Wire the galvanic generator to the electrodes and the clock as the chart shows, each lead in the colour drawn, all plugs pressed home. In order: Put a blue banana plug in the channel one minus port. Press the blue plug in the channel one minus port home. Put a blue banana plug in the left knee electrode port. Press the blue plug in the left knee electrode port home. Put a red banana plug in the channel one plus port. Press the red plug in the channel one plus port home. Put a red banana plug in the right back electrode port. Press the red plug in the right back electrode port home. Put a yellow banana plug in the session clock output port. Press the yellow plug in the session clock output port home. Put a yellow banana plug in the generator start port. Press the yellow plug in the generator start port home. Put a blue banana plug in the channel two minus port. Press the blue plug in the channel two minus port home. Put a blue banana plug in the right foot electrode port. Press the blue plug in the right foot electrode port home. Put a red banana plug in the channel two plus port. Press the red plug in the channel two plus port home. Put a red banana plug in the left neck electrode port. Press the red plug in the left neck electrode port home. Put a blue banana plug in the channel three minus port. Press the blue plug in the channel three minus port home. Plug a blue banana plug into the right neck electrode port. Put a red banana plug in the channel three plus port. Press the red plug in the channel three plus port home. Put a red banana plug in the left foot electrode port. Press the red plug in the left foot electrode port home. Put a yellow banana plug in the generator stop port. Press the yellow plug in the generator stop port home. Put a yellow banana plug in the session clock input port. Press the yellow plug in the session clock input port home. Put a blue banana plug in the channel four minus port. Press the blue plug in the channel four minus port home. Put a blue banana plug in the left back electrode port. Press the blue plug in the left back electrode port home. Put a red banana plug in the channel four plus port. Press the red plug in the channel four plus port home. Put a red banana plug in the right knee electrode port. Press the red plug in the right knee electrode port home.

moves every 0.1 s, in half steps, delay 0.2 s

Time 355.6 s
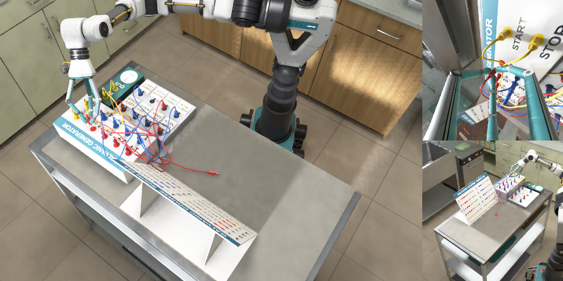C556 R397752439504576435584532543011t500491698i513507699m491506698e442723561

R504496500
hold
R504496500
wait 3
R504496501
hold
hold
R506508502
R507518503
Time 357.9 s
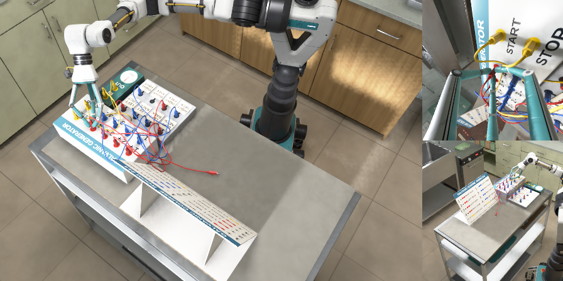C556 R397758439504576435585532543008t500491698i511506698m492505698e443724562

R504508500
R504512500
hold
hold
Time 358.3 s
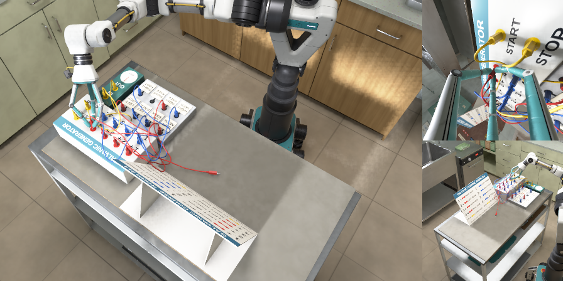C556 R397758439504576435584532543008t500492697i511506697m492506698e443724562

hold
R503476499
R503448499
R503446497
R506466502t500514495i481489492m519487491
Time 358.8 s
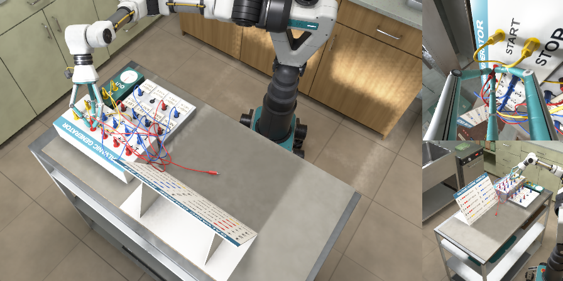C556 R397758439504576435584532543008t500492698i511506698m492505698e443724562

R505492504m519488491
hold
hold
hold
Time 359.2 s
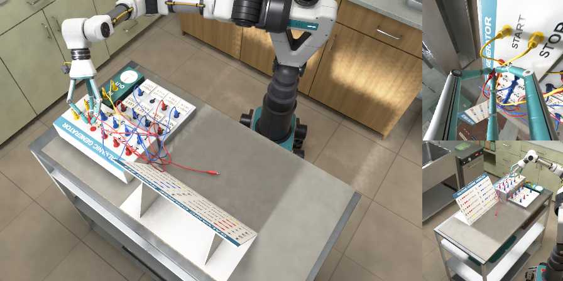C556 R398752439504576435585532543008t500491698i512506698m492506698e443722561

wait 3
R503500499513502501500
R502502494525502501500
R502504490536502501500
R502506490538502502500
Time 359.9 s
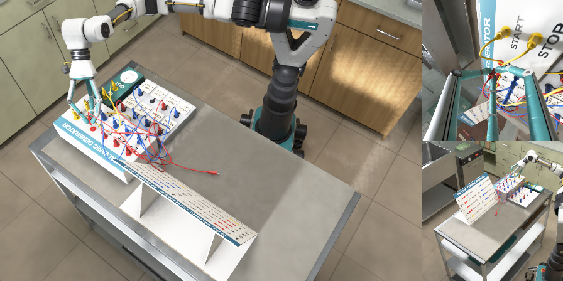C556 R397753439504578438585531543009t500492698i512506698m492506698e442722561

R502508494528502500500
R503510499
R504510501
R503506503
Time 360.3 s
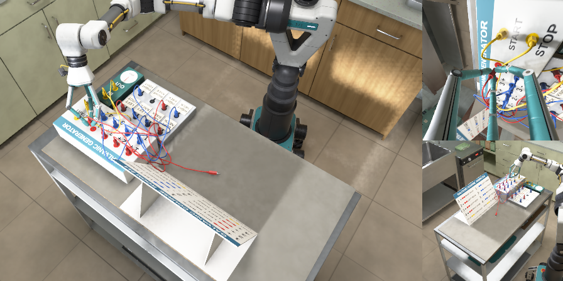C556 R397755438503589454585522548008t500491698i512506698m492506698e440712551

R504506501
R504506501
R504510501
R504516501t500516494i479489491m520487490
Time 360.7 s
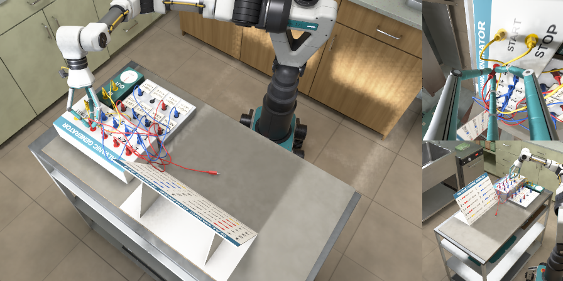C556 R397757438503589455585522548008t500491698i512506698m492506698e440711550

Rt500518493i477487490m523485489
R503510503t500521492i474486488m526484487
Rt500522491i472485487m528483486
hold
